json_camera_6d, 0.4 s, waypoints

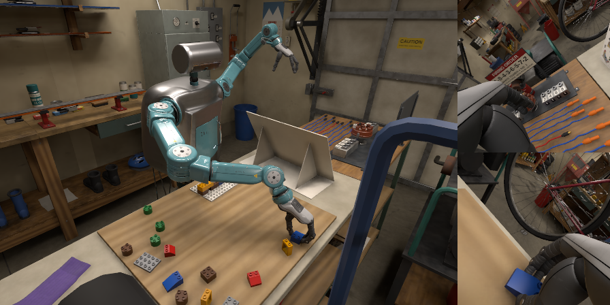R 225 269 866, 0 89 45, 82 26 -51, 26, tips 15 27 124, 24 68 125, 6 68 125. L 305 -453 1459, 0 89 45, -89 -21 41, 96, tips 15 12 123, 21 -106 124, 4 -106 125. Base. Camera 657, 1 -89 -45
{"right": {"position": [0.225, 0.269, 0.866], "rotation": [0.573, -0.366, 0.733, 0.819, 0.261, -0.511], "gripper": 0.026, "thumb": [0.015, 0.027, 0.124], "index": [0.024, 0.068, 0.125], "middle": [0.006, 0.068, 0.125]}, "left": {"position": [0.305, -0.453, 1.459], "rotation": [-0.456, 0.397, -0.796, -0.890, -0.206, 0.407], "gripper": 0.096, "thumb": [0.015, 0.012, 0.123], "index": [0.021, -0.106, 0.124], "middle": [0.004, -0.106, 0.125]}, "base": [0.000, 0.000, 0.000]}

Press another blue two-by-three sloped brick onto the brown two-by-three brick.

{"right": {"position": [0.224, 0.228, 0.867], "rotation": [0.577, -0.365, 0.730, 0.817, 0.262, -0.514], "gripper": 0.011, "thumb": [0.019, 0.061, 0.110], "index": [0.022, 0.049, 0.119], "middle": [0.005, 0.052, 0.118]}, "left": {"position": [0.306, -0.452, 1.459], "rotation": [-0.456, 0.397, -0.796, -0.890, -0.204, 0.408], "gripper": 0.096, "thumb": [0.015, 0.012, 0.123], "index": [0.021, -0.106, 0.124], "middle": [0.004, -0.106, 0.125]}, "base": [0.000, 0.000, 0.000]}
